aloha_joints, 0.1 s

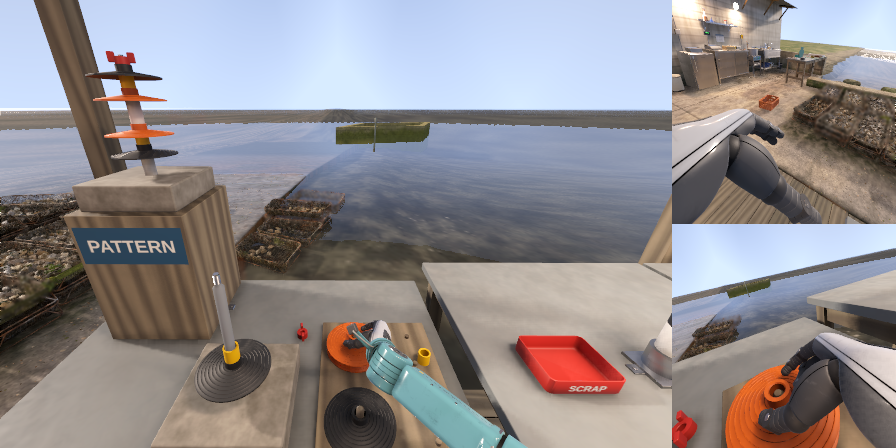R joints 42 20 -36 72 -15 -47 124, 710 -232 48, 69 40 -61, 50 -86 0, 35, tips 15 12 124, 15 81 125, 7 43 74. L joints 8 139 21 138 -87 102 12, 379 423 417, 59 39 -70, 55 -83 0, 96, tips 15 12 123, 21 -106 124, 4 -106 125. Torso joints 246. Base. Head -16 23. Camera 182 -25 604, 89 -25 -39, -27 -96 0
[0.137, 2.424, 0.358, 2.404, -1.511, 1.785, 0.210, 1.00, 0.015, 0.012, 0.123, 0.021, -0.106, 0.124, 0.004, -0.106, 0.125, 0.740, 0.350, -0.634, 1.261, -0.263, -0.818, 2.158, 0.37, 0.015, 0.012, 0.124, 0.015, 0.081, 0.125, 0.007, 0.043, 0.074, 0.246, 0.000, 0.000, 0.000, -0.278, 0.399]

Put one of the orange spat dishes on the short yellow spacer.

[0.137, 2.424, 0.358, 2.404, -1.511, 1.785, 0.210, 1.00, 0.015, 0.012, 0.123, 0.021, -0.106, 0.124, 0.004, -0.106, 0.125, 0.740, 0.350, -0.634, 1.261, -0.264, -0.818, 2.159, 0.33, 0.015, 0.016, 0.124, 0.015, 0.078, 0.125, 0.007, 0.043, 0.074, 0.246, 0.000, 0.000, 0.000, -0.276, 0.400]
